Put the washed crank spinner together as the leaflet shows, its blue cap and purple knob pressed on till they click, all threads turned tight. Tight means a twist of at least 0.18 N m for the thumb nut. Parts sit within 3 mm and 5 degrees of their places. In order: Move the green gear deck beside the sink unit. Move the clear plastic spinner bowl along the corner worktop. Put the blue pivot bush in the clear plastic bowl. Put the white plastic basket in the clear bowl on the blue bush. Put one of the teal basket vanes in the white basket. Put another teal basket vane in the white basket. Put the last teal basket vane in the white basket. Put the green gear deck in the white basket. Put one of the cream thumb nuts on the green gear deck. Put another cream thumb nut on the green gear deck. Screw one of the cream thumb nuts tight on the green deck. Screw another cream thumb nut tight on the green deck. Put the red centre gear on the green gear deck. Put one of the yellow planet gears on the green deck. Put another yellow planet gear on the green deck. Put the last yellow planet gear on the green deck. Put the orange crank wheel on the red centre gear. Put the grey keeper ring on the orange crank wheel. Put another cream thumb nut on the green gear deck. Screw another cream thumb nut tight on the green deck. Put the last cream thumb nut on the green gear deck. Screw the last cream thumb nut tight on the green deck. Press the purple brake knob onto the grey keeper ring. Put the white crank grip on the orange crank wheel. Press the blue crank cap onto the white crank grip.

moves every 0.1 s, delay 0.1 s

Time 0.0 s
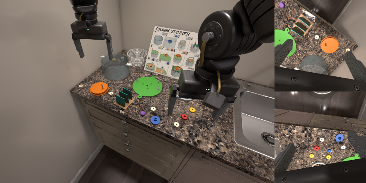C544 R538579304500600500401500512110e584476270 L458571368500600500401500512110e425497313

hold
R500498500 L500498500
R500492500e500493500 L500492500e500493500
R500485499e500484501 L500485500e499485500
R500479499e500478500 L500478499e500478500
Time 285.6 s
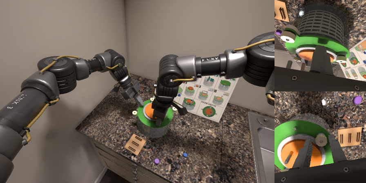C544 R528637337500600500456500410035e580543317 L506639364555578470548500588000e434567334

R543486477 L512489453509487520500
R548486476 L515495447510486523500e516482502
R551486475 L516502443509485525500e542467503
R552486475 L515508440507485526500e566455498
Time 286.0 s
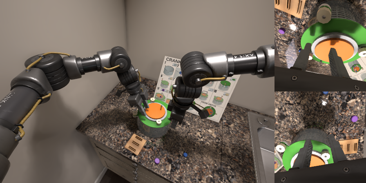C544 R544631329500600501456501410035e598538313 L511635347535593488532500595038e431563335

R551486475 L513516442505487523500e573459492
R549485475e543480467 L512525446503490517500e568483487
R540488478e535478468 L511534448501493511500e555511488
R528490485 L511538451e541526489
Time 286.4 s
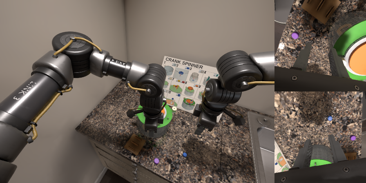C544 R565625319500600501456500410035e618532300 L517641323505600500514499599038e458550333

R516494492 L510535459e529528490
R506497497 L509526469499499500500e523524491
L506516481
L503507492500500500500
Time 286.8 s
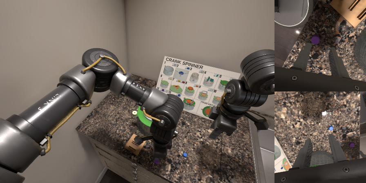C544 R574622314500600500456500410035e626528293 L522655305500600500510500599038e473560328

L500501499
hold
hold
hold
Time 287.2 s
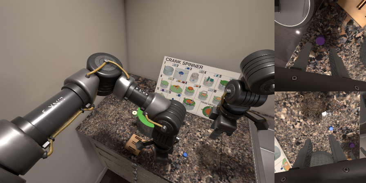C544 R574622314500600500456500410035e626528293 L523657303500600500510500599038e474562327

hold
L501500500
R500500500
hold
hold
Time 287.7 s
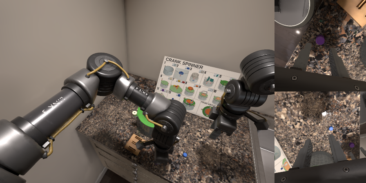C544 R574622314500600500456500410035e625528293 L523657303500600500510500599038e474562327

L500510500
L500521500
L500526500
L500524500
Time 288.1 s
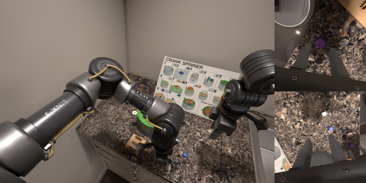C544 R574622314500600500456500410035e626528293 L523663303500600500510500599038e475565327

L500520500
L500515500
L499508500
hold
